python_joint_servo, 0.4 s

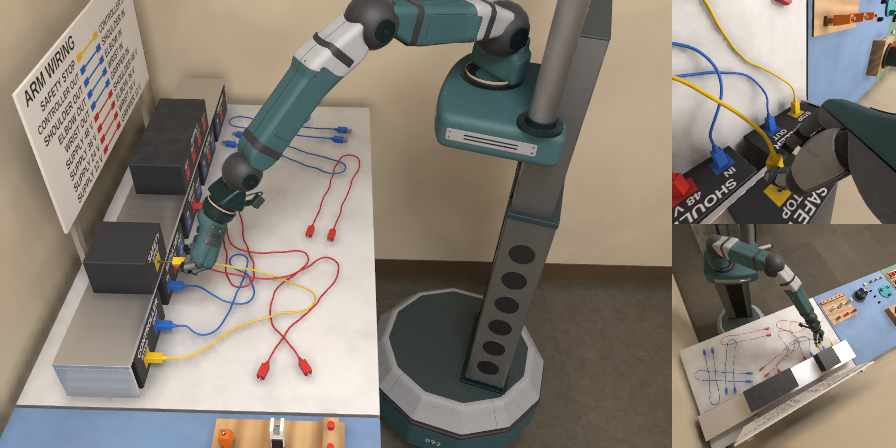R joints -51 69 67 4 -83, 550 549 940, 74 -3 -67, -32 86 -40, 3, tips 15 34 125, 17 59 125, 7 45 62. Torso joints 798. Base. Camera -21 1272 1814, 24 -71 -66, -94 -34 1
arm.servo_j([-0.884, 1.210, 1.171, 0.077, -1.440])
arm.gripper.move(0.003)
arm.move_thumb(0.015, 0.034, 0.125)
arm.move_index(0.017, 0.059, 0.125)
arm.move_middle(0.007, 0.045, 0.062)
torso.move(0.798)
base.move(0.000, 0.000, 0.000)

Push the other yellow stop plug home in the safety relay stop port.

arm.servo_j([-0.879, 1.222, 1.142, 0.093, -1.444])
arm.gripper.move(0.000)
arm.move_thumb(0.017, 0.051, 0.119)
arm.move_index(0.019, 0.043, 0.119)
arm.move_middle(0.007, 0.045, 0.063)
